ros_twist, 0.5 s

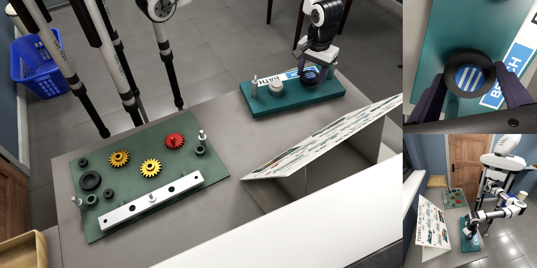R 749 31 886, 0 0 -100, -95 32 0, 60. Camera 770 -746 1580, -31 51 -80, 91 39 -10

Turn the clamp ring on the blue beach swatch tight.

twist: {linear: {x: 0.000, y: -0.001, z: -0.009}, angular: {x: 0.00, y: 0.01, z: -1.81}}
gripper: {position: 0.054}
